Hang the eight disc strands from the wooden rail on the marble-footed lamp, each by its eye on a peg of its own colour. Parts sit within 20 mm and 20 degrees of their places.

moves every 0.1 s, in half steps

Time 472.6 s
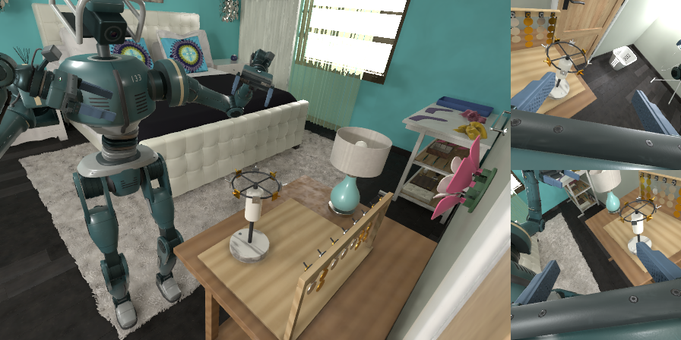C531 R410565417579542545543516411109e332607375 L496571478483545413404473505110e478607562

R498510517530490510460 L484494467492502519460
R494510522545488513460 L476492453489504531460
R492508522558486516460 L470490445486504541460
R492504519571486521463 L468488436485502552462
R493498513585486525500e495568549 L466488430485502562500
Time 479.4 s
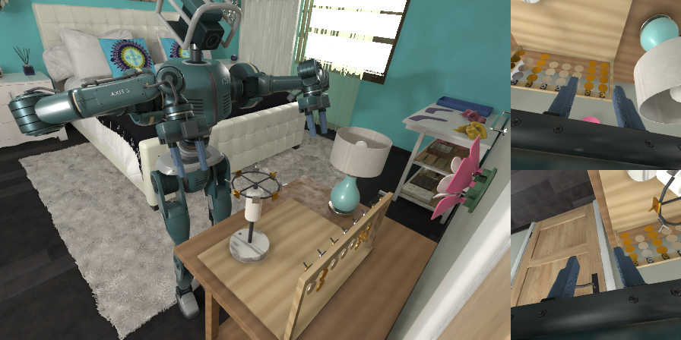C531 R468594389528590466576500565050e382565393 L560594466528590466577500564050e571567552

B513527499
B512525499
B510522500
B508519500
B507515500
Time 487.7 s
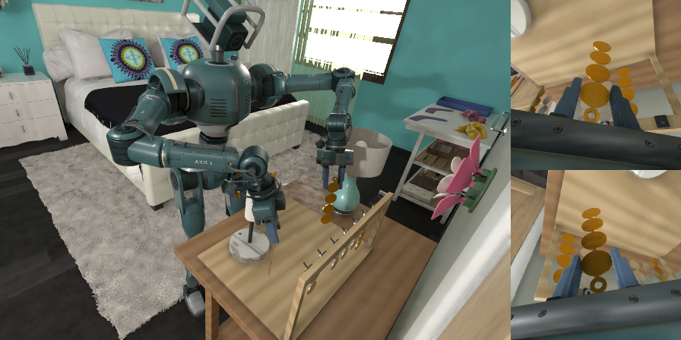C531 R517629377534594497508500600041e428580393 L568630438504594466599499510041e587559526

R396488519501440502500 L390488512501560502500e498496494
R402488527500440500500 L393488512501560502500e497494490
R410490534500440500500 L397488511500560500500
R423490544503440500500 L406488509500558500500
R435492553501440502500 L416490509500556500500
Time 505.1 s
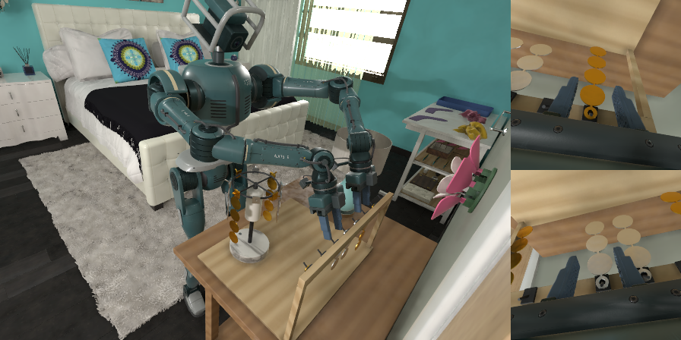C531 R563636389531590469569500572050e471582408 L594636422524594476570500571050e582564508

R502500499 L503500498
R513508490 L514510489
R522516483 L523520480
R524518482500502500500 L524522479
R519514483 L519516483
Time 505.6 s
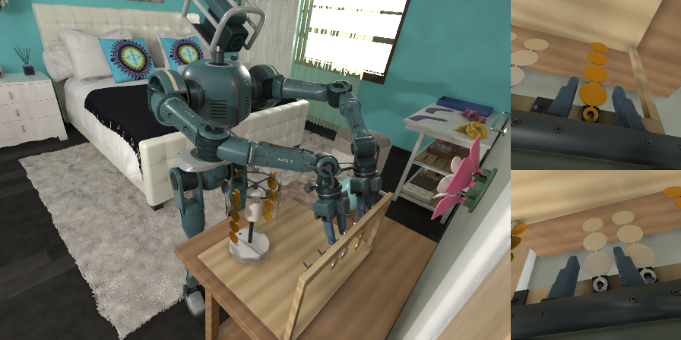C531 R567639386531590470570500572050e475584412 L598640419524594476570500571050e580568504

R513508487 L513510487e492506483
R509504493 L508506491
hold
R500502500 L502502499
hold
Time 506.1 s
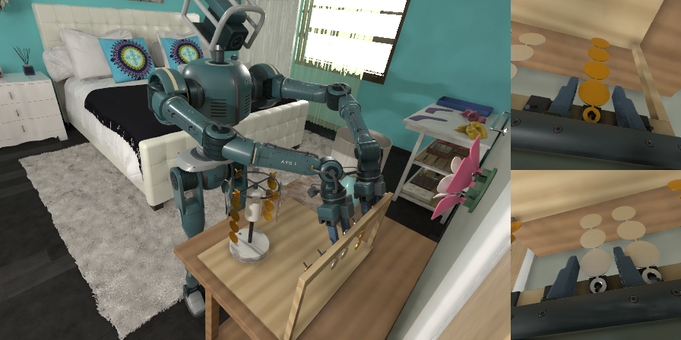C531 R569640384531590469570500571050e478584414 L600641417524594476570500571050e579569502

R499500498500500500487 L499500498500500500487
hold
hold
hold
L500500503
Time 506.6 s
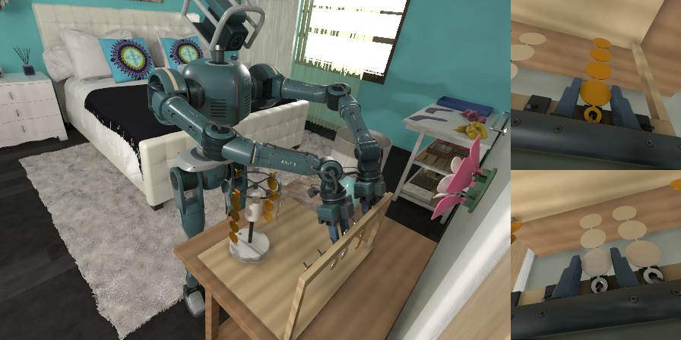C531 R569640384531590469570500571041e478584414 L600641416524594476570500571041e579569502

R500496503500500500494 L498496504500500500494
R495494506 L495494506
R490490510 L490490510
R483486513 L485486514
R479484516 L482482516
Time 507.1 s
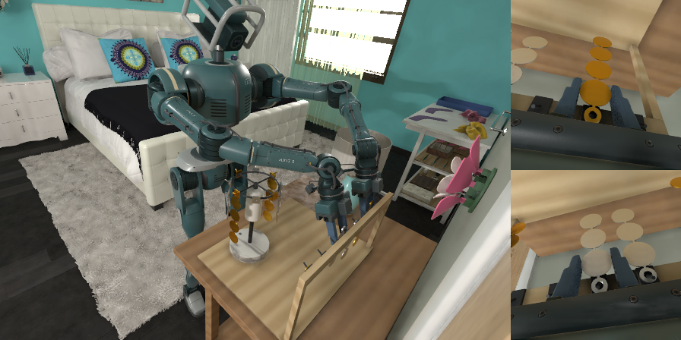C531 R566638386531590469570500571041e475583412 L598639419524594476570500571041e580567504

R481486517 L481484517
R487490513 L487490513
hold
hold
hold
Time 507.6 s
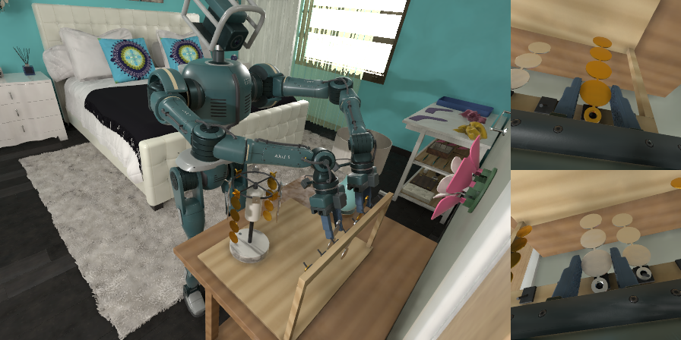C531 R564636389531590469570500571041e472582409 L595637421524594476570500571041e581565507

hold
hold
hold
L498500501
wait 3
R490490500500490500500 L483492511
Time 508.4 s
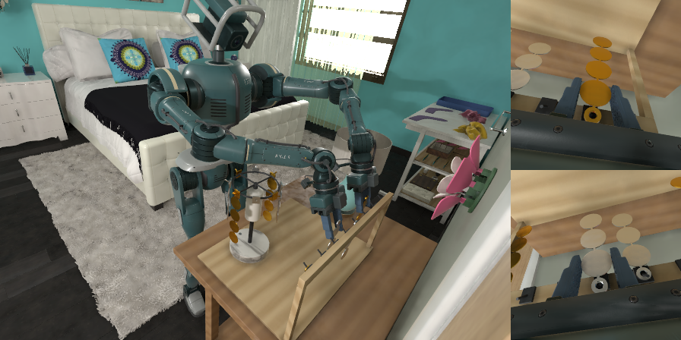C531 R564636389531590469570500571041e472582409 L595637422524594476570500571041e581565507

R480478500500480500500 L463486524
R469470499502466499500 L444482536e506468528
R463470498502454499500e441488462 L429480542e505464529
R458472495500448500500e438488465 L418480548501500502500e504468528
R454474493500442500500e436494469 L408482554e502470526
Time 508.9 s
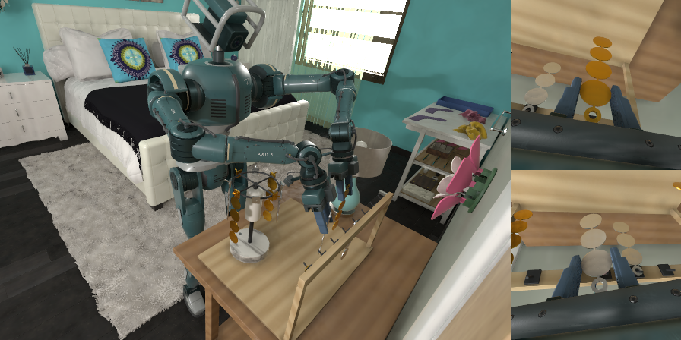C531 R555629388540590482541500591041e458579400 L579632432524594476570500571041e583557514

R450480491500440500500 L400482557502500503500e499472518
R446484489500440500500 L394482556e496472511
R445488487500440500500 L390484554
R443490488500440500500 L388484551502500503500
R441492490500438500500 L385486548
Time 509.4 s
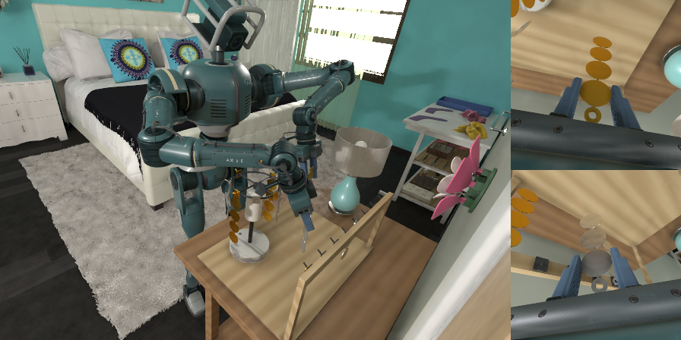C531 R540624386543590506486500599041e443581395 L551628448523595477570501571041e582550516

R441494490500438500500 L382488543504500502500e472476454
R441496492500440500500 L383490538504500502500e459472441
R440498494500440500500 L380492532502500503500e449474431
R444500496500440500500 L382494520
R447502500500438500500 L385496511502500503500
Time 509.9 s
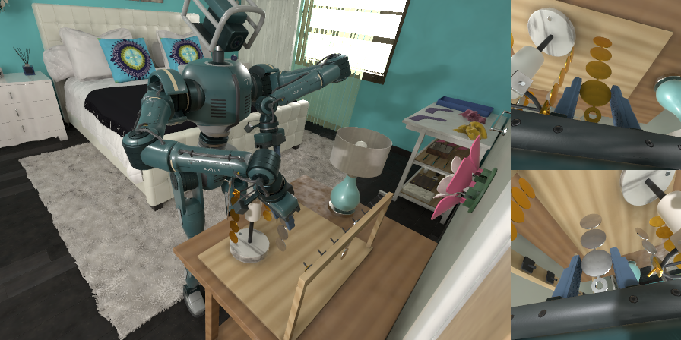C531 R524623384533590529434500575041e436582394 L519625458522595479570500571041e570543500

R448502505500438500500 L390500494
R451502508500440500500 L400502479502500503500
R454502513500440500500e503496500 L410502466
R461504518500442500500e507492499 L423502453
R467502520500446500500 L435502449
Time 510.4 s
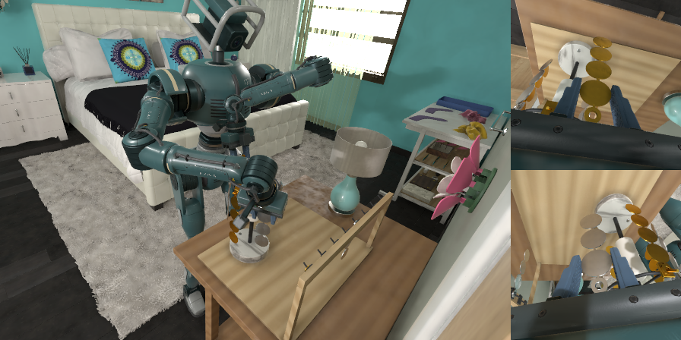C531 R511624387512590543404500528041e436582394 L493626452521596481570499572041e549545481

R473502521500456500500 L445502452500502503500
R483502518500466500500 L465502461
R490502513500476500500 L482502473
R496502508500488500500 L495500486
L499500496500500500500
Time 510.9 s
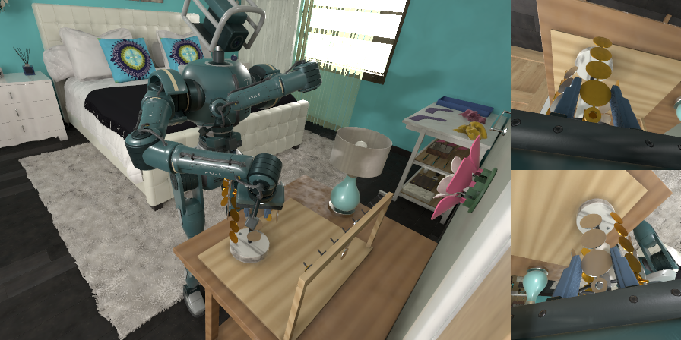C531 R507625391499590544400500499041e437582394 L484626443519596480570500571041e541548475

hold
hold
R498506514 L515506491e505496504
R498512527 L528512484
R500514526 L525512483500498500500
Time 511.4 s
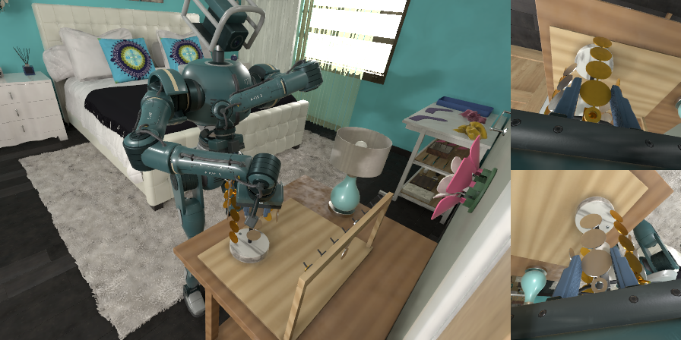C531 R506626394500590544400500499041e436583394 L487627441519596481570500571041e542548476

R499510518 L516510488
R499508516 L513508490
R499508516 L511508491
R499508516 L510508490
R500508513 L510508490
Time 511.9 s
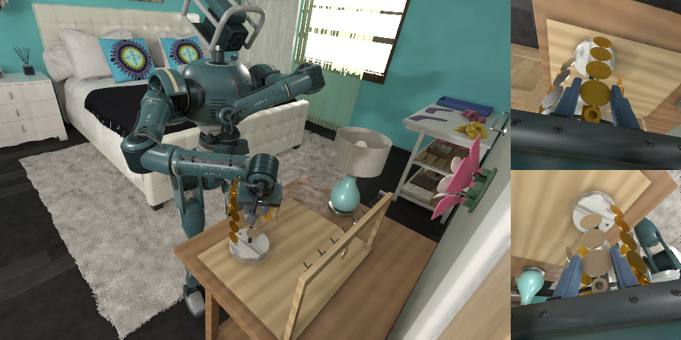C531 R506629399499590544400500499041e434585394 L490630438520596481570500572041e544550476

R501506507
R500502503
L500500500
hold
R500500500500500500510 L502500499500500500510
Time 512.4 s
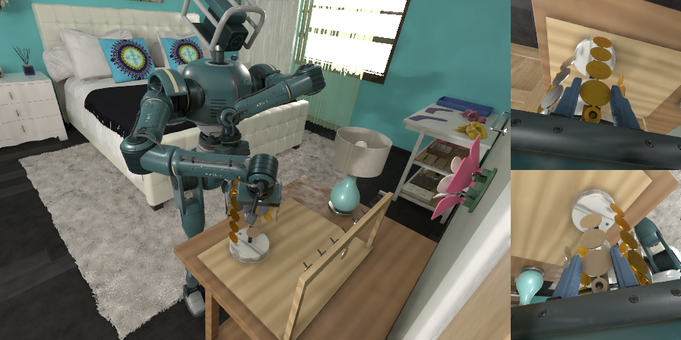C531 R506629400500590544400500499041e434586394 L491631437520596481570500572041e545551476

R500500500500500500509 L500500500500500500509
hold
hold
hold
R499498496 L497496502
